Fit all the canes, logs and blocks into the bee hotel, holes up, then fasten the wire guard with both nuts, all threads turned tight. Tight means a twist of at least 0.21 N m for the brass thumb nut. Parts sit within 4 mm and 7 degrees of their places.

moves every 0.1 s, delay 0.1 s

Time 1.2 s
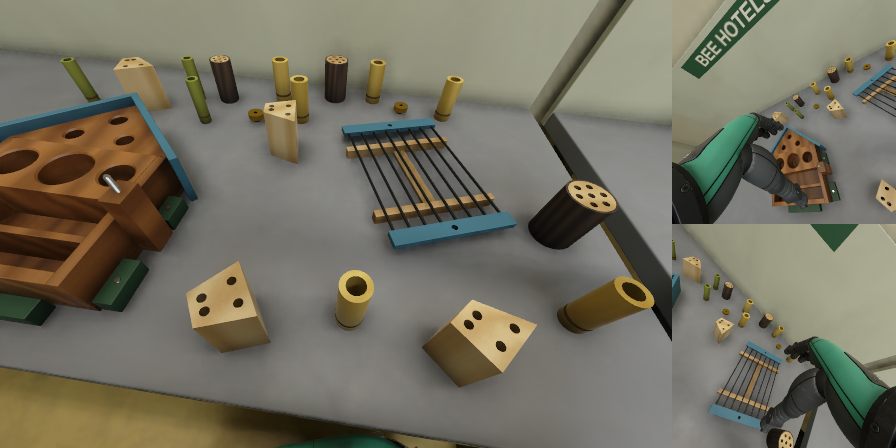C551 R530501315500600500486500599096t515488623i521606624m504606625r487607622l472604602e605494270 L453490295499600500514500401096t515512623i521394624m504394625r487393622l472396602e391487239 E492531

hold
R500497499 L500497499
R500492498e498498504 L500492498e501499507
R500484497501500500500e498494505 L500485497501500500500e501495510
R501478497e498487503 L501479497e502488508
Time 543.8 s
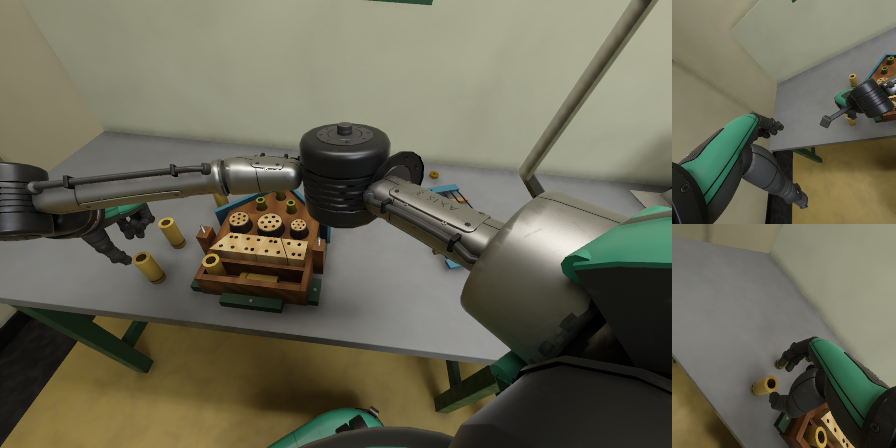C548 R412597324501600500475500597042t515519624i524577625m506576625r490540566l479539559e503544313 L384525275500600500531500405096t515512623i521394624m504394625r487393622l472396602e381525182 E472543

R500501500m500500501
Rm500501500
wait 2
R501506500t500502500i500499500m500498500
R502512501500501501500t500507499i500497500m500496499r500500498l500500498
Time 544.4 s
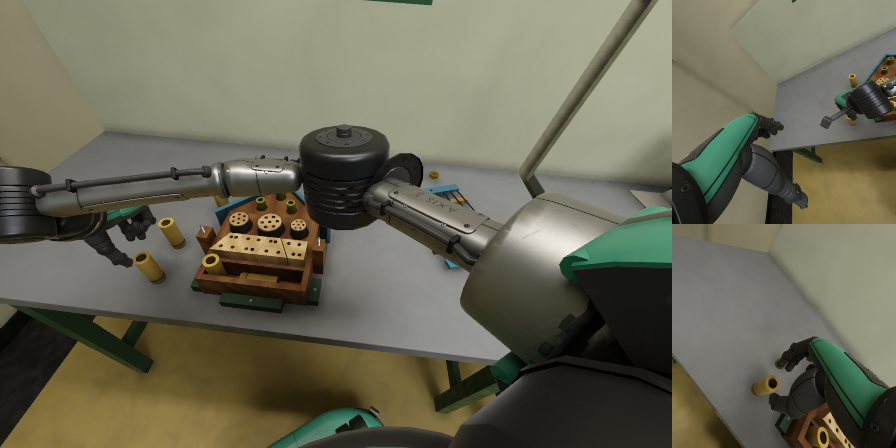C547 R412597324501600500475500597043t515518624i524576625m506576625r490540566l478539560e503545313 L384525275500600500531500405096t515512623i521394624m504394625r487393622l472396602e381525182 E472543

R502517501t500503500i500496500m500496500r500500499l501500500e501505500
R501517500t500504500i500498500m500498500l501500500
R500514500t500499500i500499500m500499500r500500501l500500501
R500509500t500501500i500499500m500499500
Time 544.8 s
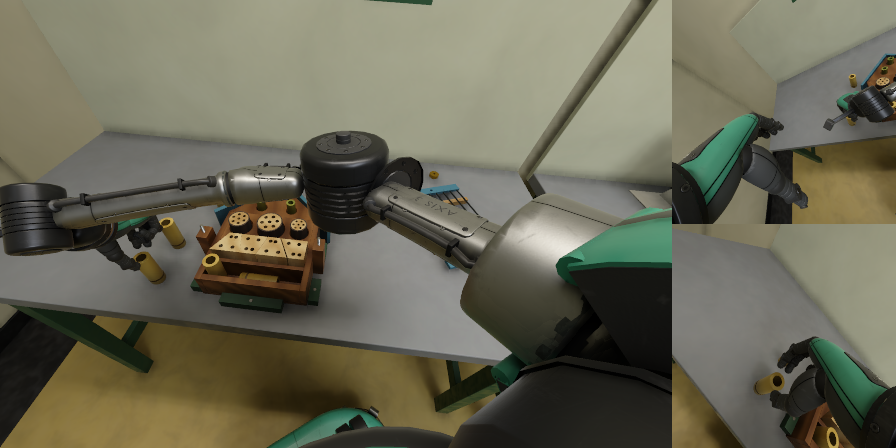C548 R413603325500600500476500597035t515522624i524572625m506572625r490540565l479539559e504547313 L384525275500600500531500405096t515512623i521394624m504394625r487393622l472396602e381525182 E472543

R500504500t500506499i500496500m500496499r500500499l500500499
Rt500500501i500500501m500499500r500501500l501500500
Rt500505500i500498500m500497500r500500499l500500499
Rt500499501i500498500m500499501r500500501l500500501
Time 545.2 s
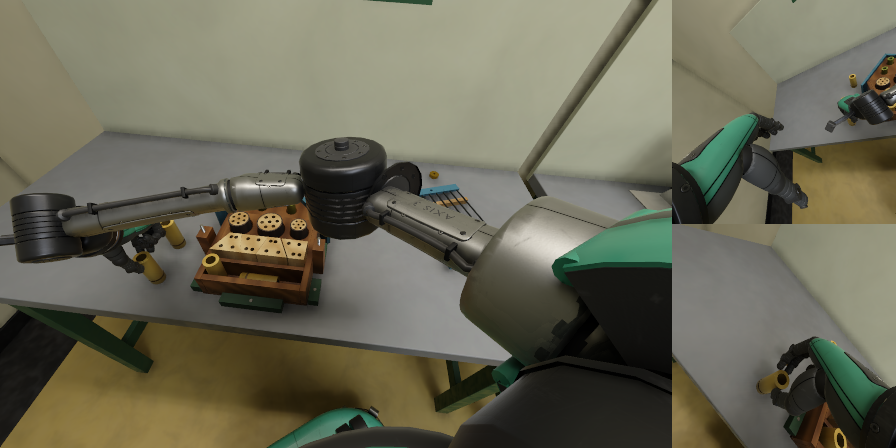C547 R413606325500600500476500597030t515525624i524570625m506570625r490540565l479539559e504548313 L384525275500600500531500405096t515512623i521394624m504394625r487393622l472396602e381525182 E472543

Rt500504500i500494499m500496500
Rt500502500i500498500m500499500
Rt500508498i500496499m500497499r500500498l500500498
Rt501513497i499494499m500495498r500500497l501500497
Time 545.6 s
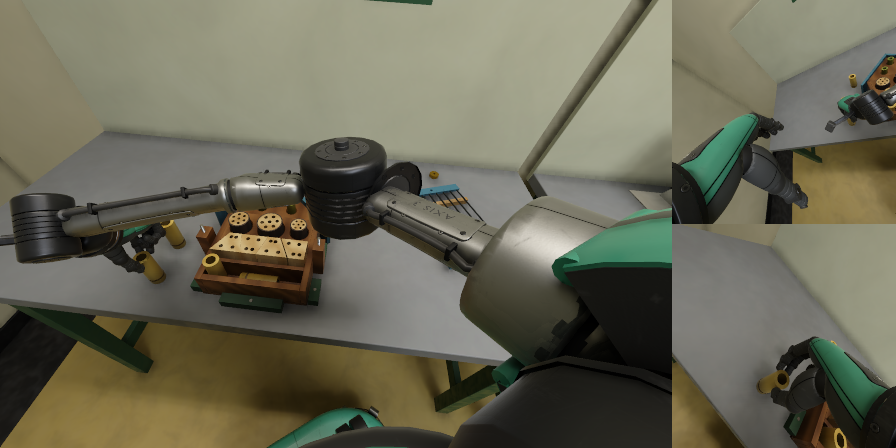C548 R413606325500600500476500597026t515527625i524567625m506568625r490540566l479539560e504548313 L384525275500600500531500405096t515512623i521394624m504394625r487393622l472396602e381525182 E472543

Rt501514496i499493498m500494498r500500497
Ri499492498m500493498r500500497l501501497
Rr500500497
Rt501512497r500500497l500500498
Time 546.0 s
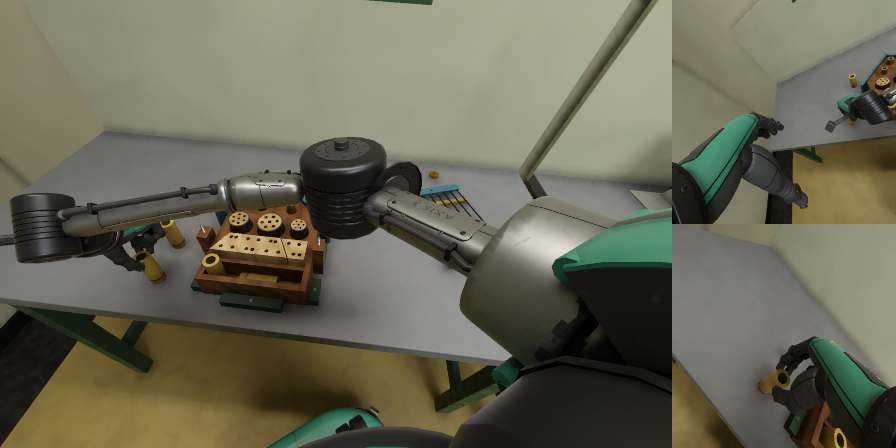C548 R413606325500600500476500597023t515529624i524567625m506567625r490540562l479540556e504548313 L384525275500600500531500405096t515512623i521394624m504394625r487393622l472396602e381525182 E472543

Rr500500497l500500498
hold
Rt501511497i499493498m500495498r500501497l500501498
Rt501510498i499494499l500501498
Rm500496499
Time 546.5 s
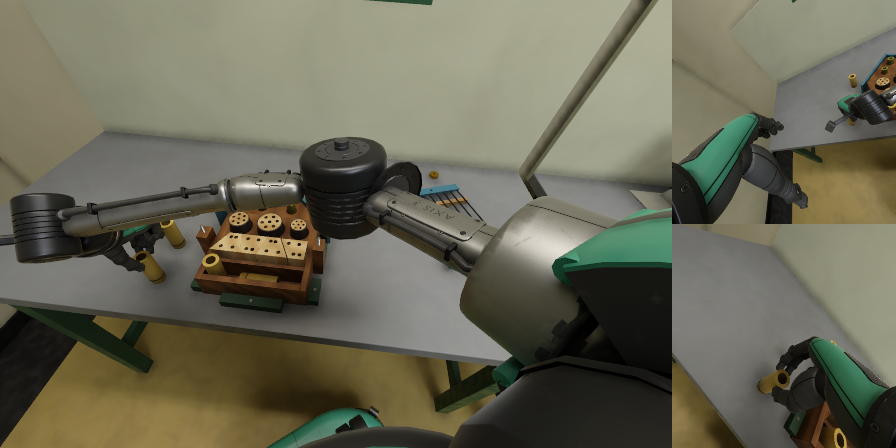C548 R413606325500600500476500597023t515529624i524566625m506566625r490540558l479540553e504548313 L384525275500600500531500405096t515512623i521394624m504394625r487393622l472396602e381525182 E472543

Rt501509498r499501499l500501498
R500498500t501509498i499495499m500497499
R500493500t501507498i499496499r499501499
R500485500t501506499i499497499m500498499r500502499
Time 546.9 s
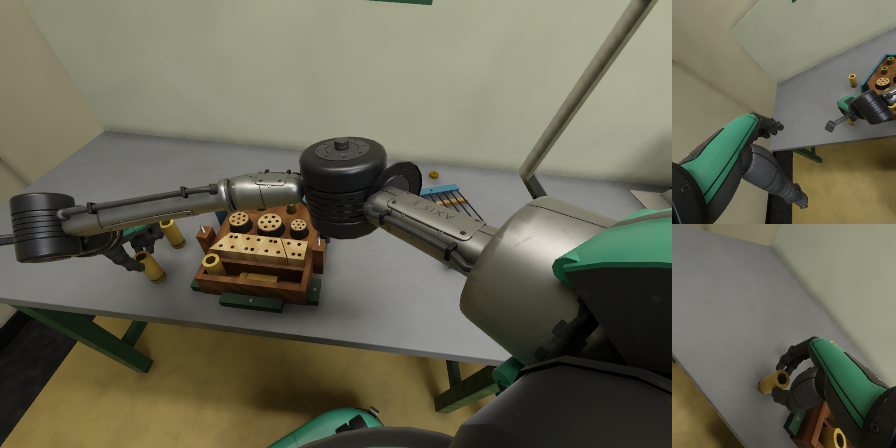C548 R413605325500600500476500597023t515528624i524566626m506567625r490541557l478542551e504548313 L384525275500600500531500405096t515512623i521394624m504394625r487393622l472396602e381525182 E472543

R500471500t501505499r500501500l500500501
R501457499r500500501
R505445499t501507498i500496499e503473508
R511441499t501508498m500497499e508462511
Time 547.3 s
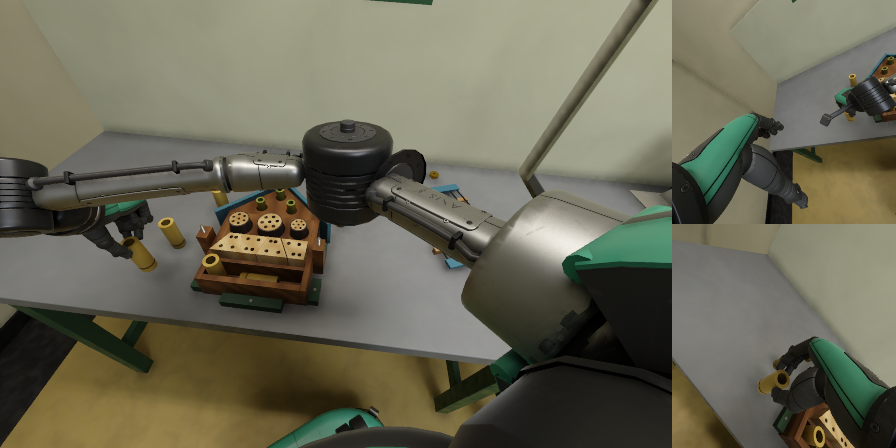C548 R413592325500600500476500597024t515528624i524567625m506567625r490542557l478542552e504544314 L384525275500600500531500405096t515512623i521394624m504394625r487393622l472396602e381525182 E472543

R531453497i499495499r500501499e525467520
R551471496t501509498m500496499e542482526
R565488496l501500499e553497527
R568495496e556501523
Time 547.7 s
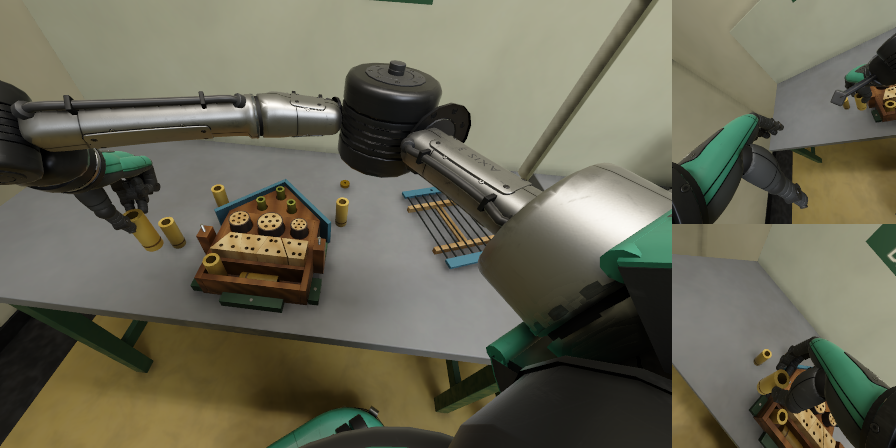C547 R428576324499600500476500597023t515528624i524567625m506567625r490543557l478542552e514532322 L384525275500600500531500405096t515512623i521394624m504394625r487393622l472396602e381525182 E472543

R568502495500500499500e557504518
R563506495e554505512
R552511496
R540516496
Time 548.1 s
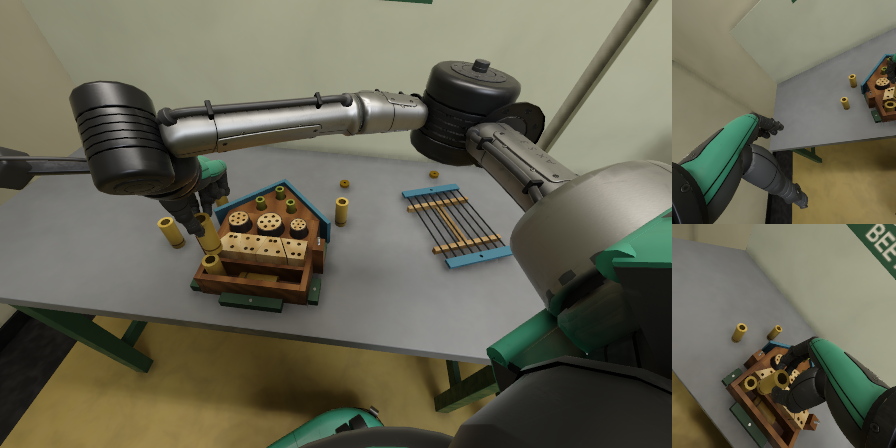C548 R453576322499600501476499597023t515528624i523567625m506567625r490543556l478542551e537533329 L384525275500600500531500405096t515512623i521394624m504394625r487393622l472396602e381525182 E472543

R524516498
R510512499
R502507500
R500505500t501508498m500497499
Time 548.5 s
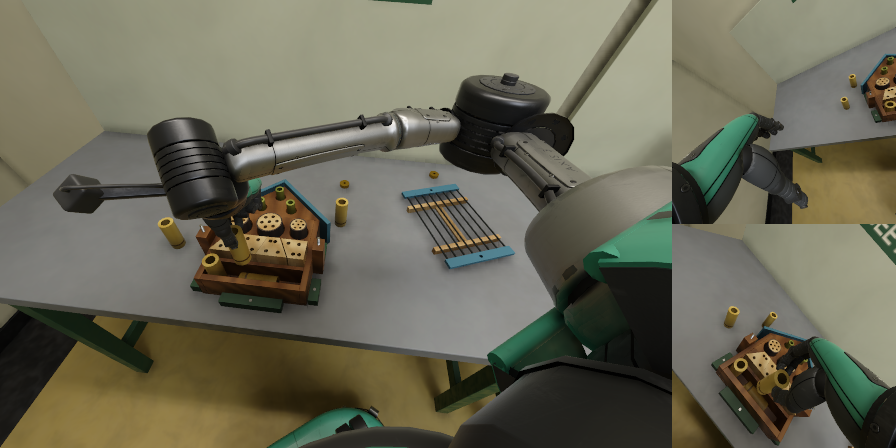C548 R462582321499600500476500597023t515528624i523567625m506567625r490543556l478542551e547536330 L384525275500600500531500405096t515512623i521394624m504394625r487393622l472396602e381525182 E472543

hold
hold
hold
R501503500500500501500
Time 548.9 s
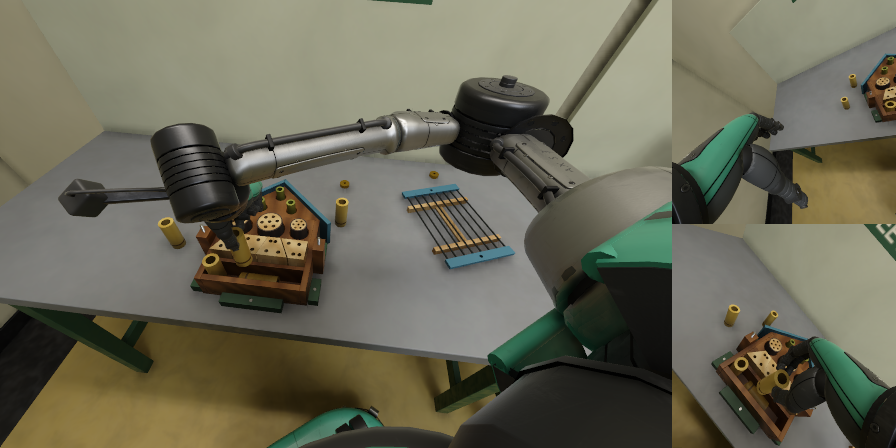C548 R462582321500600500476500597023t515528624i523567625m506567625r490543556l478542551e547537330 L384525275500600500531500405096t515512623i521394624m504394625r487393622l472396602e381525182 E472543

R502506500500500502500
R502510500
R501512500500500501500
R499512500
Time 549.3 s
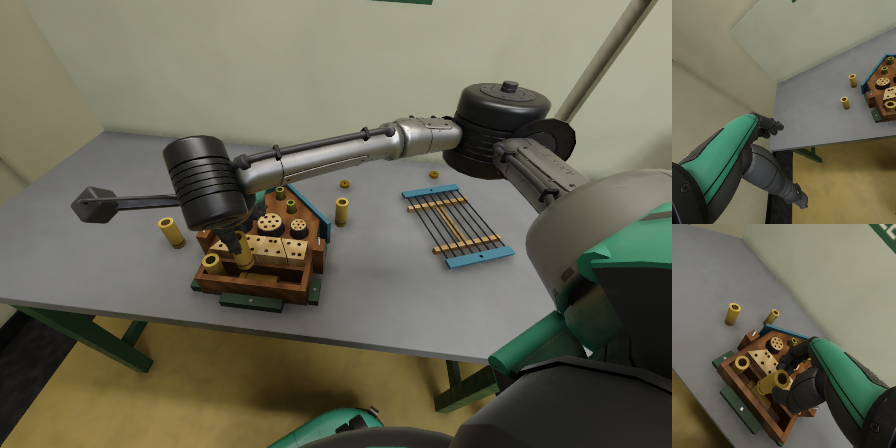C548 R463585321498600500476500597023t515528624i523567625m506567625r490543556l478542551e549538330 L384525275500600500531500405096t515512623i521394624m504394625r487393622l472396602e381525182 E472543

R497511500
R497508500
R498504500
R499501500
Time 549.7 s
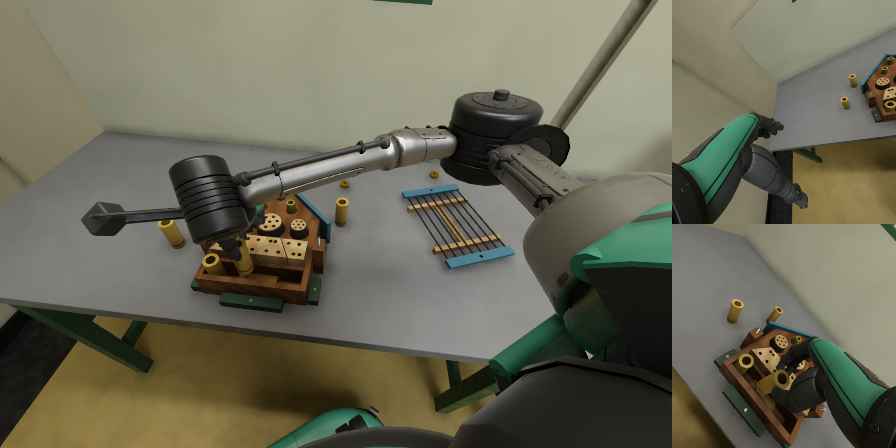C548 R462590321498600500476500597023t515528624i523567625m506567625r490543556l478542551e548540330 L384525275500600500531500405096t515512623i521394624m504394625r487393622l472396602e381525182 E472543

hold
R500500500
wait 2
R500501500
R500502500
R500505500e500499500
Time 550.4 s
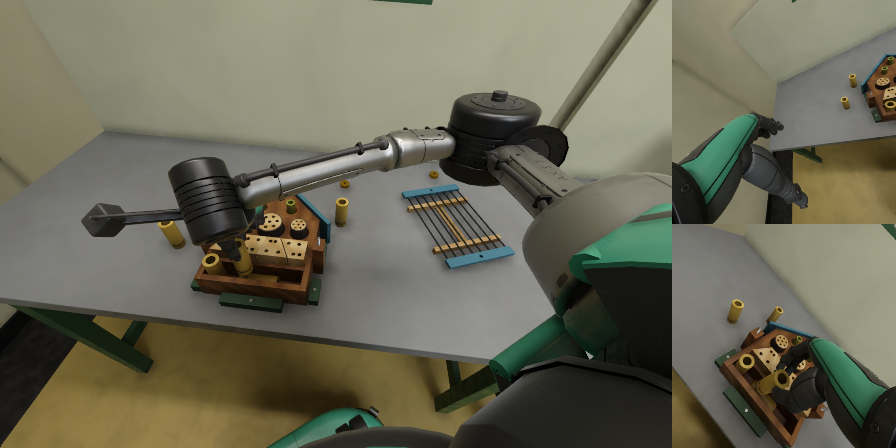C548 R461590321498600500476499597023t515528624i523567625m506567625r490543556l478542551e548541330 L384525275500600500531500405096t515512623i521394624m504394625r487393622l472396602e381525182 E472543

R500507500
R500508500
R500507500
R500504500
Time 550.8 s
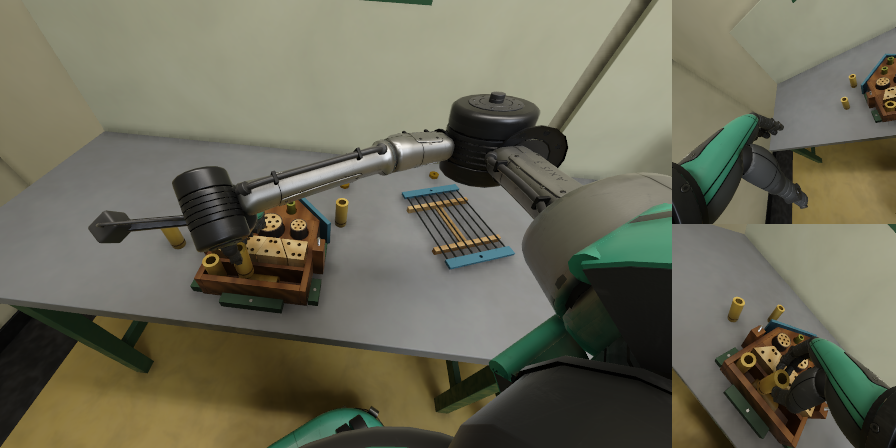C547 R461593321498600500476500597023t515528624i523567625m506567625r490543556l478542551e548541330 L384525275500600500531500405096t515512623i521394624m504394625r487393622l472396602e381525182 E472543

hold
hold
hold
R501504499501500501500
R501509499
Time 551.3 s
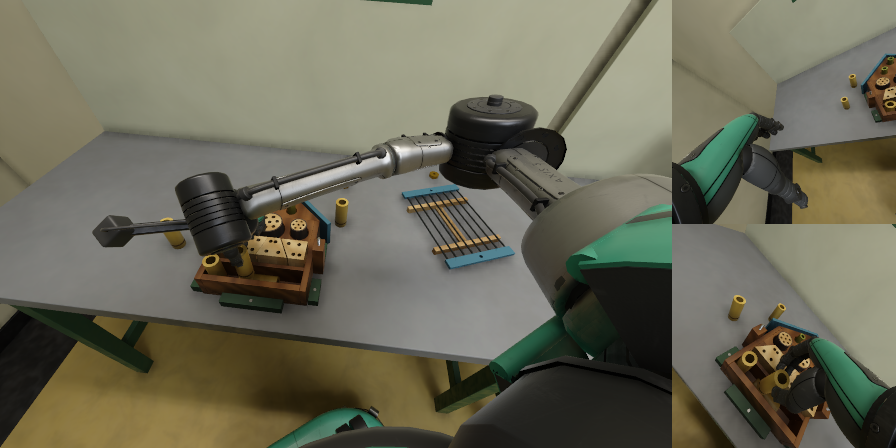C547 R461594321498600500476499597023t515528624i523567625m506567625r490543556l478542551e548542330 L384525275500600500531500405096t515512623i521394624m504394625r487393622l472396602e381525182 E472543

R501514500
R500515501
R500511500
hold
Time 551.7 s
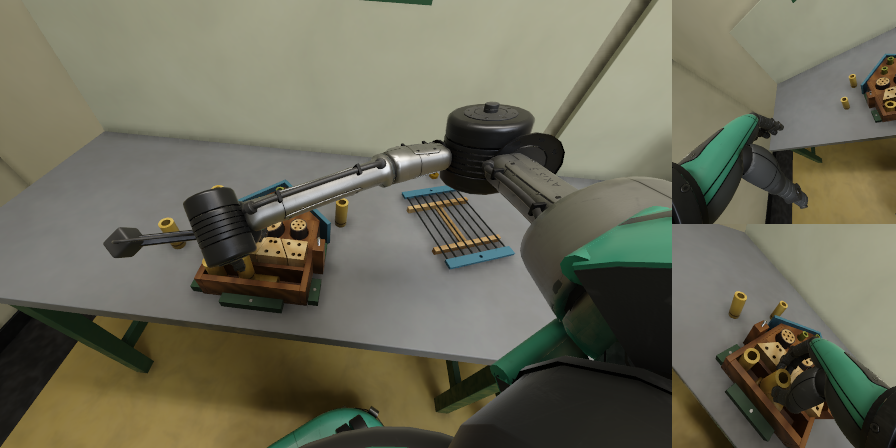C547 R461598321497600501476498597023t515528624i523567625m506566625r490543556l478542551e548544329 L384525275500600500531500405096t515512623i521394624m504394625r487393622l472396602e381525182 E472543

Ri500494498
hold
hold
Rt501510498m499496499
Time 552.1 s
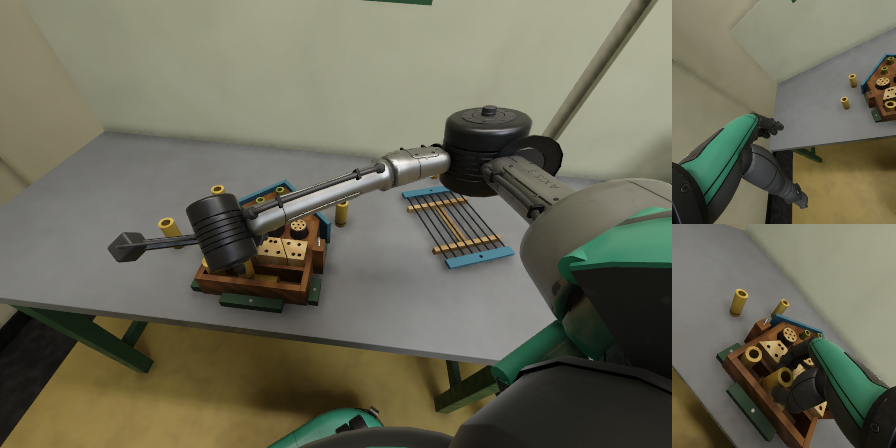C547 R461600321497600501476498597023t515528624i524566625m506566625r490543556l478542551e548545329 L384525275500600500531500405096t515512623i521394624m504394625r487393622l472396602e381525182 E472543

R500498500t501511498i499494499
R500493500
R500485500
R500478500t501508498i499494498m501497499e500488502
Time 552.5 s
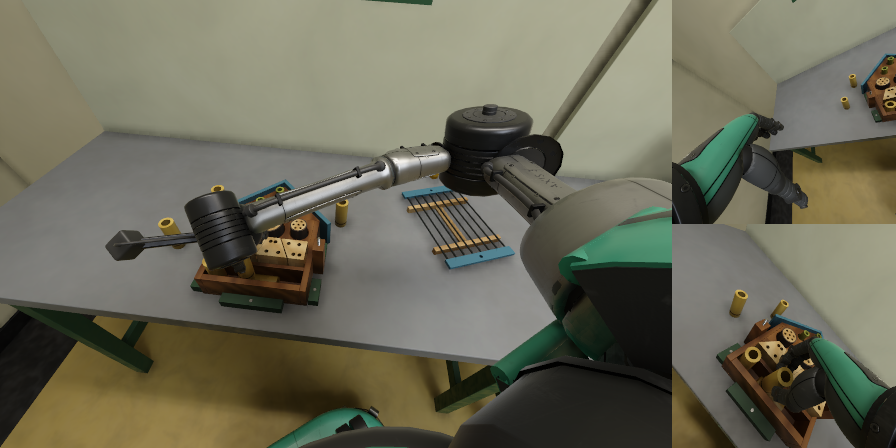C548 R461598321497600501476499597023t515529624i524567625m505566625r490543556l478542551e548544329 L384525275500600500531500405096t515512623i521394624m504394625r487393622l472396602e381525182 E472543

R500479500t501506498i499495498m501498499
R500485500t501504499i499496499m500499500l500500501
R500492500r500499501
R500496500t501507498i499495499m500498499
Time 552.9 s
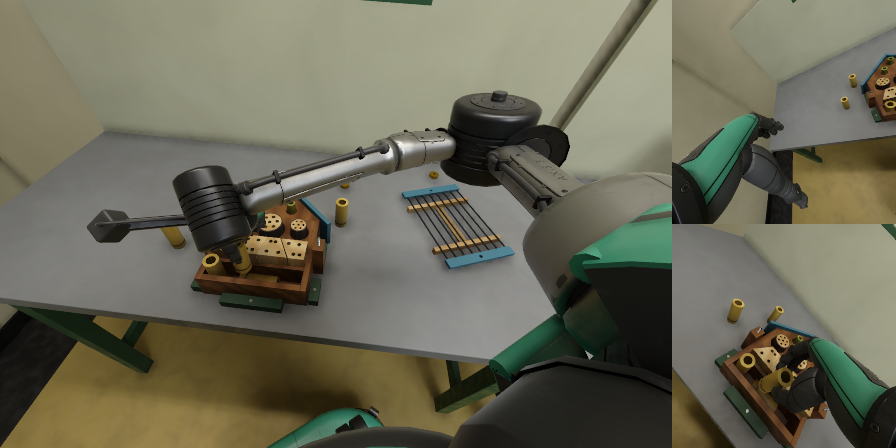C547 R461591321497600501476498597024t516528624i524567625m506566625r490543556l478542551e548541330 L384525275500600500531500405096t515512623i521394624m504394625r487393622l472396602e381525182 E472543

R500498500t501508498
Ri499494499m500497499r500501499
Rt501509498i499493498l500500499
Rt501510498m500496499
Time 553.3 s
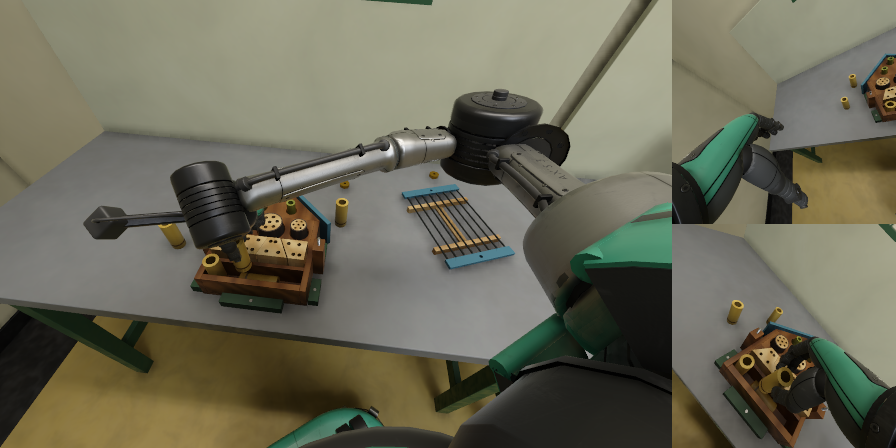C547 R461590321497600501476498597023t516528624i524567625m506566625r490543557l478542552e548540330 L384525275500600500531500405096t515512623i521394624m504394625r487393622l472396602e381525182 E472543

Rm500497499
Rt501509498i499494499
hold
R500495500t500508498m500498500
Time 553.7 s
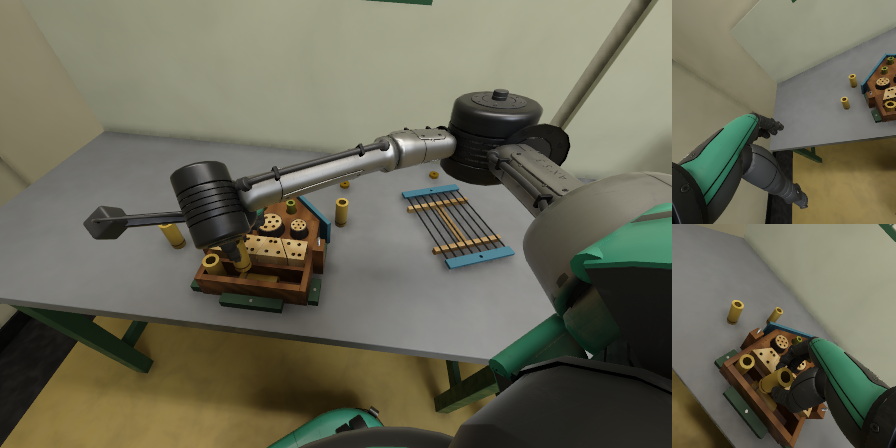C547 R461590321497600501476498597023t516528624i524566625m506566625r490543556l478542551e548540330 L384525275500600500531500405096t515512623i521394624m504394625r487393622l472396602e381525182 E472543

R500487500t500507499i499495499
R493476500t500506499m500499500l501500501
R480466501t501505499i499496499r500499501
R462467502499500500500t501504499i499497499m501500500r500499502l501499502e464484499
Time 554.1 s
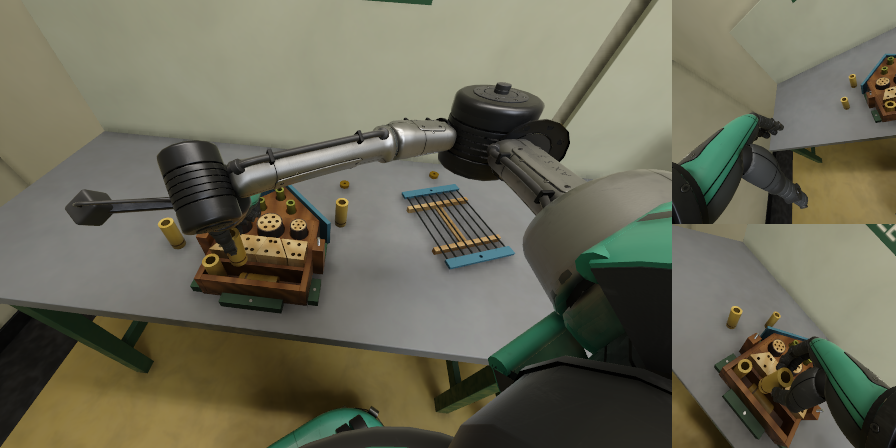C548 R459584321497600501476498597023t515528625i524566625m506566625r490543556l478542551e547539330 L384525275500600500531500405096t515512623i521394624m504394625r487393622l472396602e381525182 E472543

R445479503t501503499i499498499r500499503l501499503e449487494
R434491504r500499503e442493488
R430498505r500499503l500499503e440496482
R432505505500500501500t501507499i500496499m500498499l500500501e442499477
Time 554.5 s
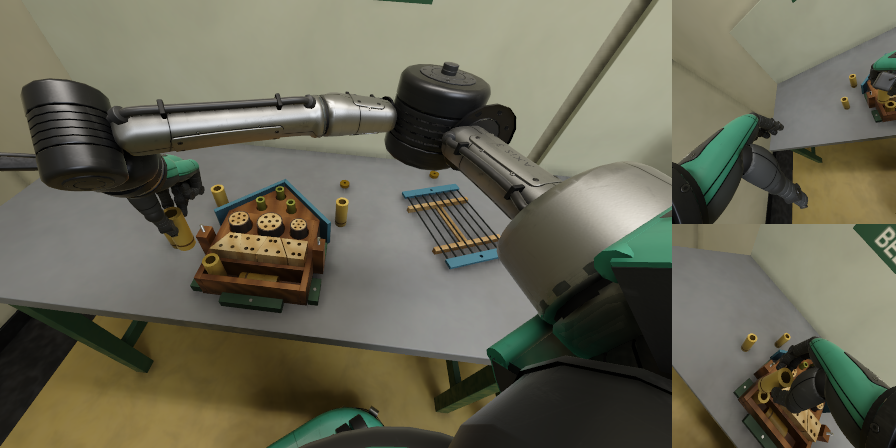C548 R437576323498600500476500597024t515527624i524567625m507567626r490541560l479540554e528534327 L384525275500600500531500405096t515512623i521394624m504394625r487393622l472396602e381525182 E472543

R436515504t501509498i499495499m500497499r500500499l500500499e446504473
R451531503500500501500t501510498i499494499m500496499r500500497l500501498e460512476
R474550502t501509498l500501498e480521485
R492558502t501508498r500501497l500501498
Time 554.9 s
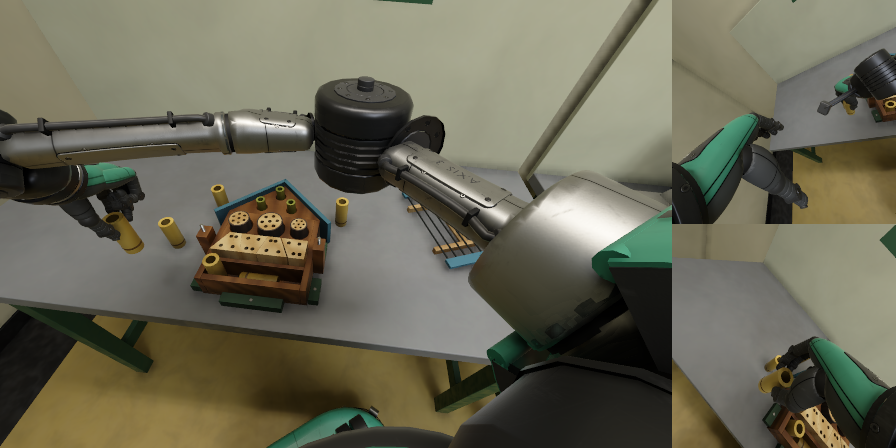C548 R414584324498600499476501597023t515528624i524567625m507566625r490541559l478541554e507534317 L384525275500600500531500405096t515512623i521394624m504394625r487393622l472396602e381525182 E472543

R500553501t500507499i499496499m500497499
R501539501t500506499m500498499
R501524500t500505499i500497499r499500501l501500500
R500512500t501504499m500499499l501499501e502511498
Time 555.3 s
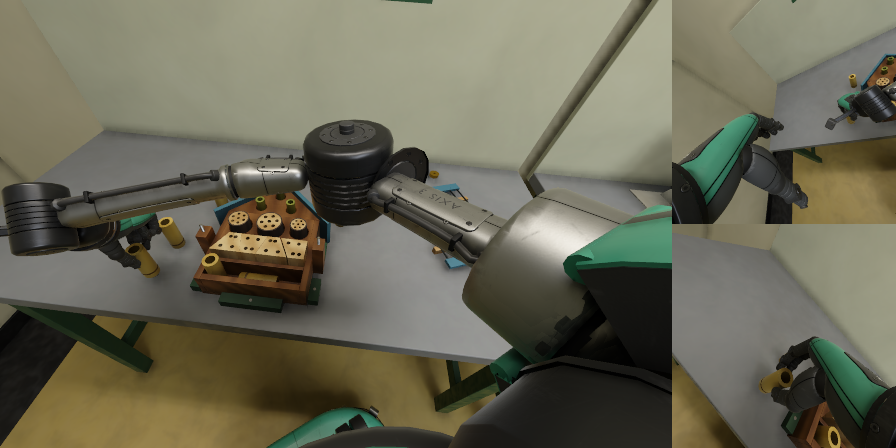C548 R413603324497600499476500597024t515528625i523567625m507566625r490542557l478541552e505544314 L384525275500600500531500405096t515512623i521394624m504394625r487393622l472396602e381525182 E472543

R500506500t501503499i500498500r500500503l501499502e502511498
R500502500m500499500r500499503l500499503e501509498
R501501500t501505499i499497500e501504500
Rt500507499i499496499m500498500l500500501
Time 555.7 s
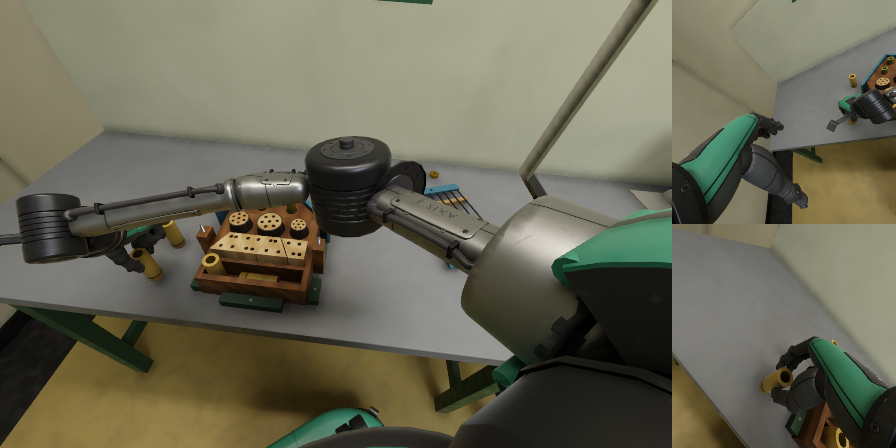C548 R413606324497600499476500597025t516527624i524567626m507567625r490541560l478540554e505548314 L384525275500600500531500405096t515512623i521394624m504394625r487393622l472396602e381525182 E472543

R500500500i499495499r500501499l501500499
Rt500505499i500496499
Rt501504499
Rt501503499i500497499r500500501l500500501
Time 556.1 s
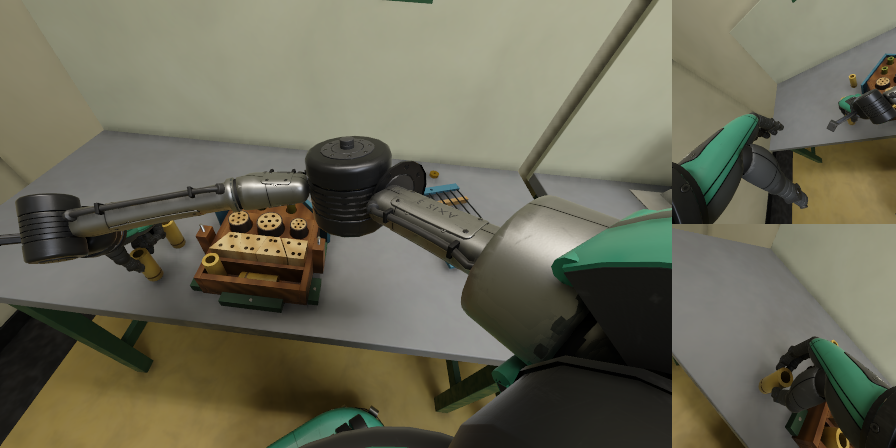C548 R413606324497600499476500597024t515528625i524567626m507567626r490542560l479540554e505548314 L384525275500600500531500405096t515512623i521394624m504394625r487393622l472396602e381525182 E472543

R500501500i499498499m500499499r500499502
R500504499t500503499l500500502
R500505499t500504499r500499502
R500505499t501507498i499496499m500498499r500500501
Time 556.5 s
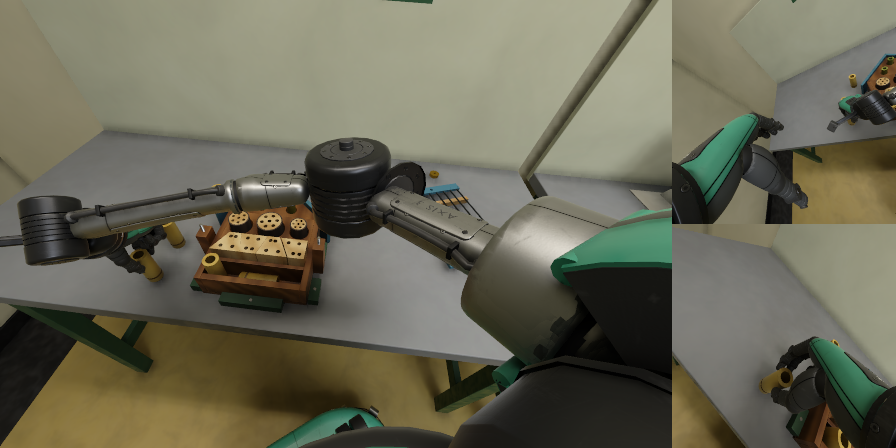C548 R413607324497600499476500597025t515527624i524567625m507567625r490541561l478540556e505549313 L384525275500600500531500405096t515512623i521394624m504394625r487393622l472396602e381525182 E472543

R500504500t501511498i499494499m499496499r500501498l500500498
Rt501512497i499493498m499495498r500500497
Rt501513497i499492498m500494498r500500497l501501498
R500500500t501511497i499493498m500495498r500501497l501501498
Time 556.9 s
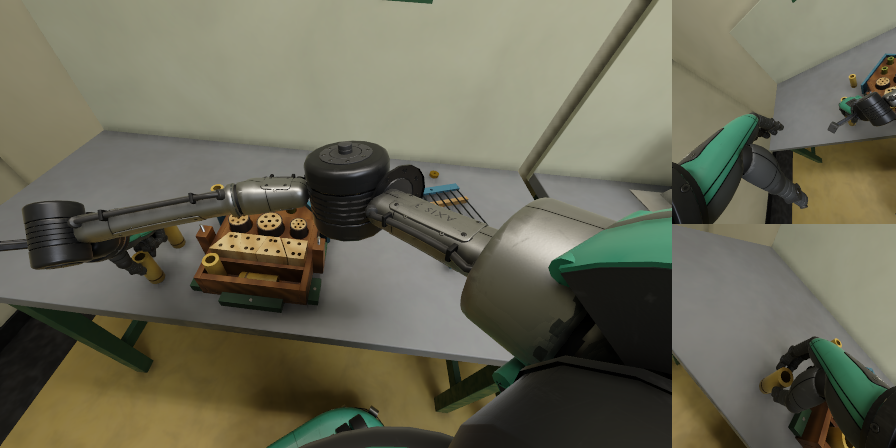C548 R413608324497600499476500597023t515528624i523566625m506566625r490541560l478540554e505550313 L384525275500600500531500405096t515512623i521394624m504394625r487393622l472396602e381525182 E472543

Rm500496499r500501497l501501498
Rt501510498l500501498
Rt501509498i499494499m500497499r499501498
Rt501505499i500497499m500498499r500501500
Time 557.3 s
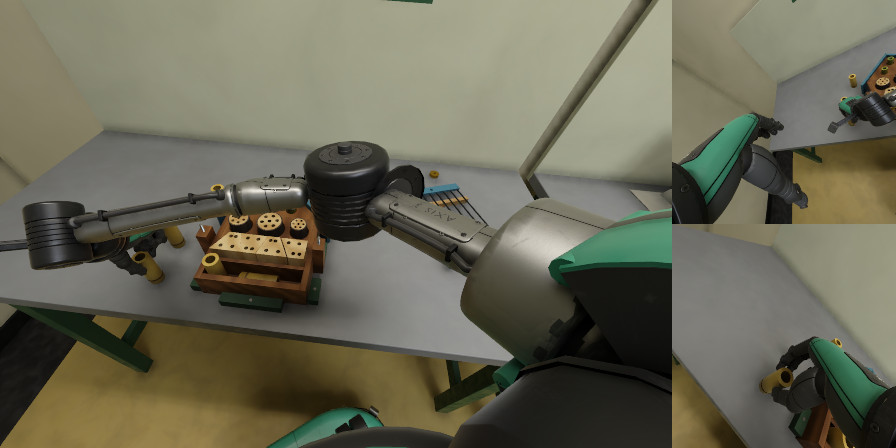C548 R413608324497600499476500597023t515528624i524566625m506566625r490542557l479542552e505550313 L384525275500600500531500405096t515512623i521394624m504394625r487393622l472396602e381525182 E472543

Rt500501500i501500500m500500499r500500501l500499501
Rt500499500i500501500m500501500
Rt500499500i499502500m500502500
Rt500498500i499502500m500502500
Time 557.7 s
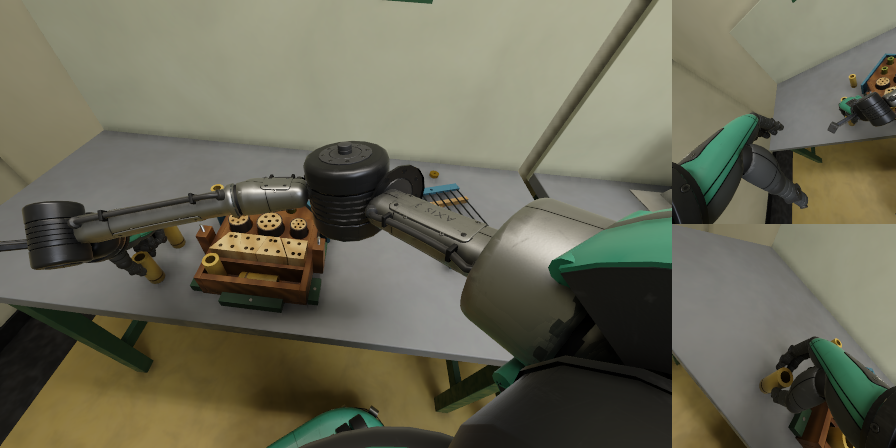C548 R413608324497600499476500597026t515527625i524568625m506567625r490542558l478541552e505550313 L384525275500600500531500405096t515512623i521394624m504394625r487393622l472396602e381525182 E472543

Rt500497500i500503500m500503500
Rt500491500i500508500m500508500r500499502l500500502
Rt500488500i500510500m500511501r500497503
Ri500508500r500499506l501497503
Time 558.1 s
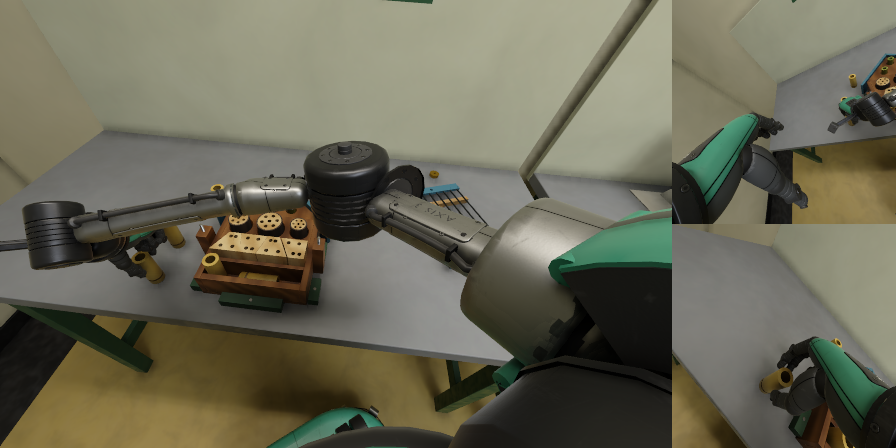C548 R413608324497600499476500597037t515521625i524574625m506573625r490541559l478541554e505550313 L384525275500600500531500405096t515512623i521394624m504394625r487393622l472396602e381525182 E472543

Rl501498503
Rl501499503
Ri500501500r500500502
Rr500500502l500500502
hold
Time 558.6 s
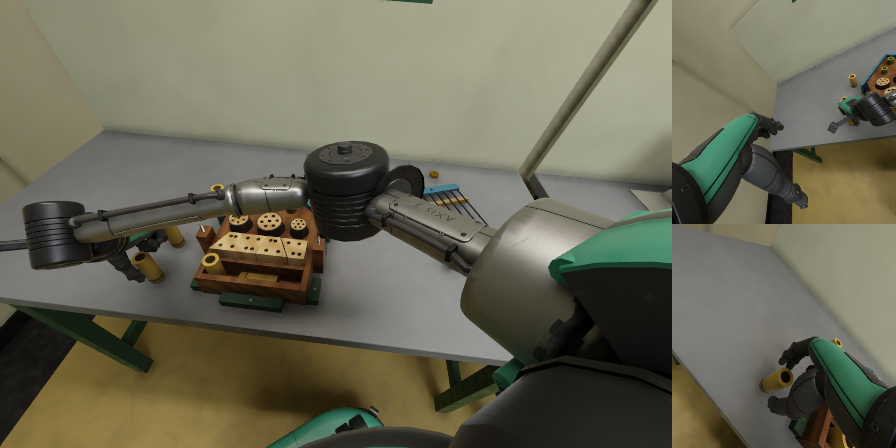C548 R413608324497600499476500597051t515513625i524580625m506580626r490540565l479539558e505550313 L384525275500600500531500405096t515512623i521394624m504394625r487393622l472396602e381525182 E472543

Rl500500502
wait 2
R501492500
R501483500
R501469500500500499500
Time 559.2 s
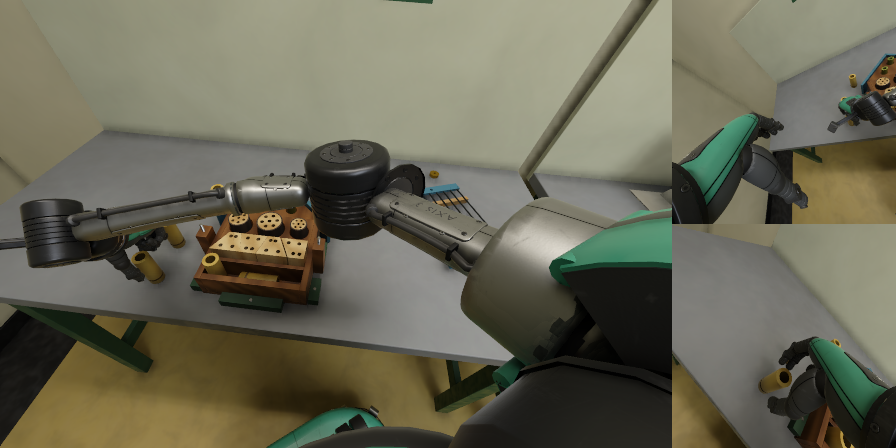C548 R413606324497600500476500597052t515513625i524580625m506580626r490540566l479539560e505549313 L384525275500600500531500405096t515512623i521394624m504394625r487393622l472396602e381525182 E472543

R501459499
R500456500501500498500e497477503
R500461500501500497500
R500472500
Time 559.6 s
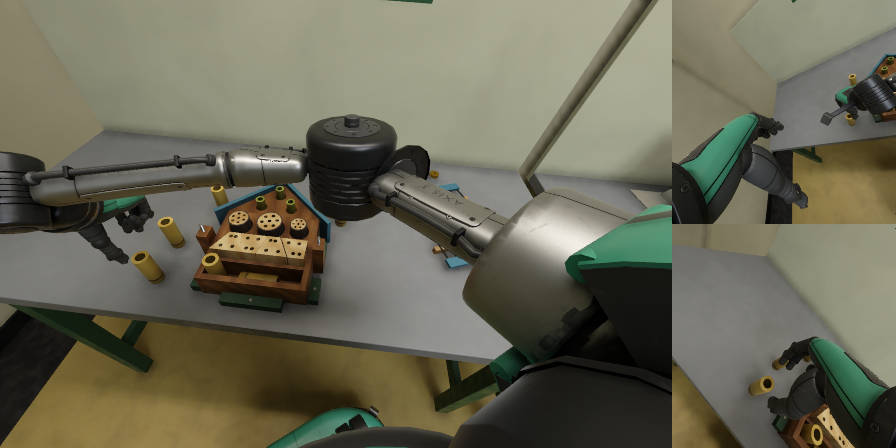C548 R413591324499600500476499597052t515513625i524580625m506580626r490540566l479539560e505543315 L384525275500600500531500405096t515512623i521394624m504394625r487393622l472396602e381525182 E472543

R500483500
R500493499
R500497500
R500499500
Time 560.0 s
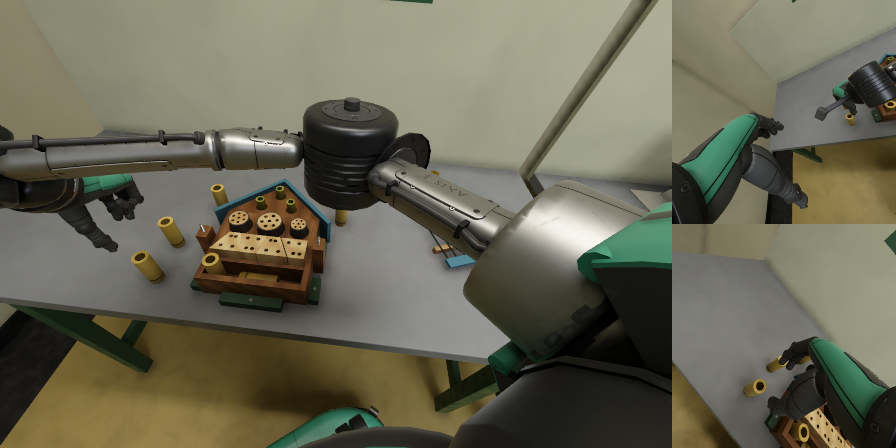C548 R413585324500600500476500597052t515513625i524580625m506580626r490540566l479539560e504539315 L384525275500600500531500405096t515512623i521394624m504394625r487393622l472396602e381525182 E472543

hold
R500501500t500503500i500497500m500497500
R499506500i500498500m500498500
R498514500t500508499i500496500m500496499r500500498l500501498
R498523500t500501500i500499500m500499500r500500501l500501500
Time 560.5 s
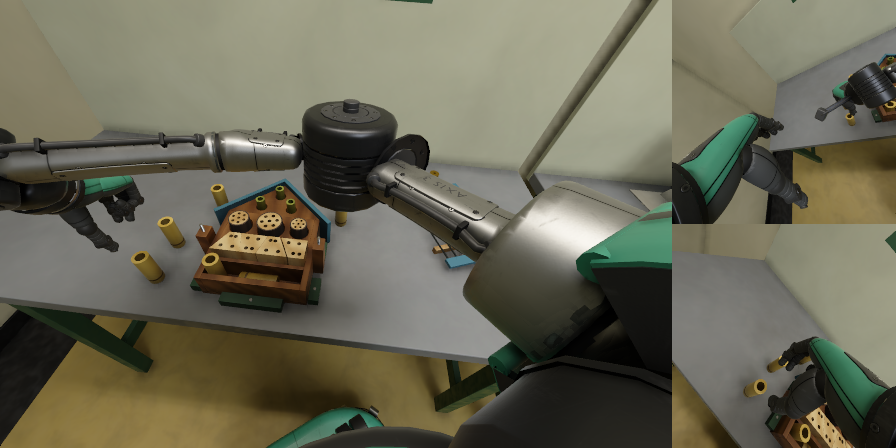C548 R413586324500600500476500597047t515516625i524578625m506578626r490540566l479539560e504539315 L384525275500600500531500405096t515512623i521394624m504394625r487393622l472396602e381525182 E472543

R499528500499499500500t500504500i500497500m500497500r499500500l500500499
R500522500t500499500i500499500m501500500r500500501l500500501
R500513500500500500500
R500506500m500501500
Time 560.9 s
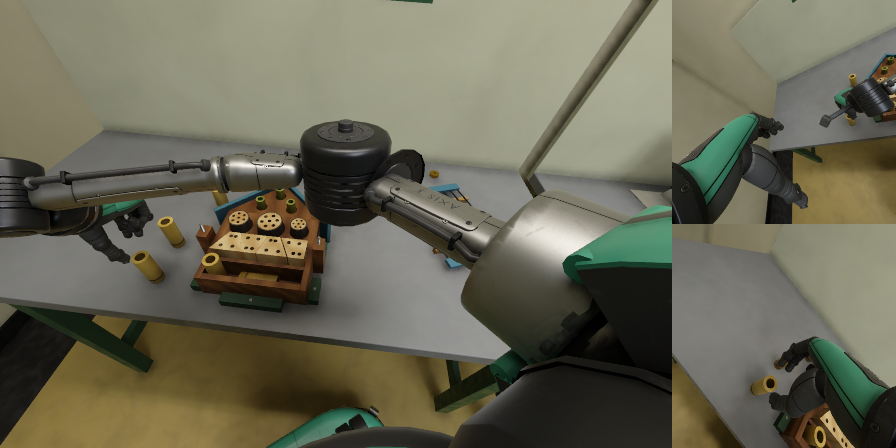C548 R412595324500600500475501597042t515519624i524576625m506575625r490540566l478539559e504544314 L384525275500600500531500405096t515512623i521394624m504394625r487393622l472396602e381525182 E472543

hold
R501501500
hold
R500501500
R500500500
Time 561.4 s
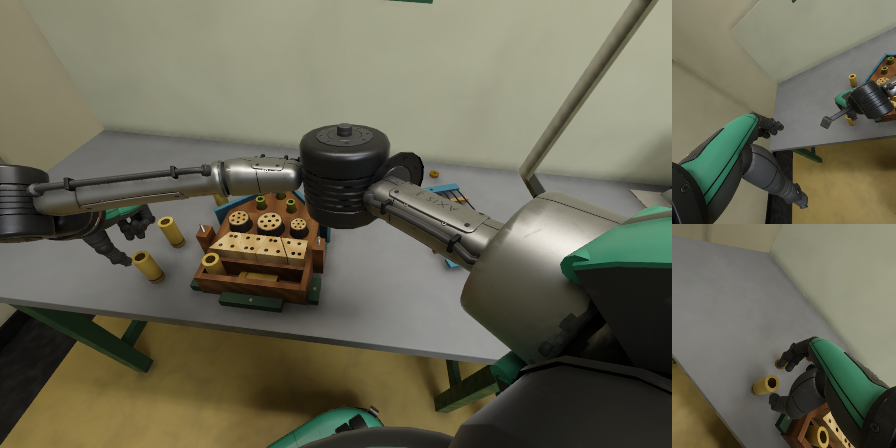C548 R413597324500600500476500597043t515518624i524576625m506576625r490540566l478540560e504545313 L384525275500600500531500405096t515512623i521394624m504394625r487393622l472396602e381525182 E472543

hold
hold
hold
R501505500
R501512501t500504500i500497500m500498500r500500499l501500499e501502500
